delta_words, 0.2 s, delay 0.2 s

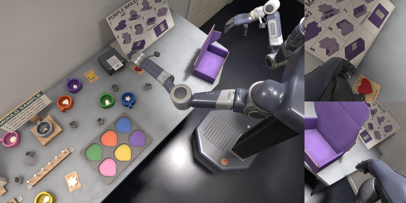R 505 1061 918, 0 100 0, -98 0 21, 96, tips 15 -12 123, 21 106 124, 4 106 125, -12 106 121, -28 104 102. L -77 1126 740, 0 100 0, 30 0 -95, 55, tips 15 -14 125, 21 -84 126, 4 -84 126, -13 -84 122, -27 -86 109. Base. Camera 1183, 0 92 40, 100 -1 0

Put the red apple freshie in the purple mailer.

R right 0t500501500i500500500m500500500r500500500l500500500 L left 1 down 41 near 1 open 5t500505500i500500499m499500500r500500500l500500500 B500500500
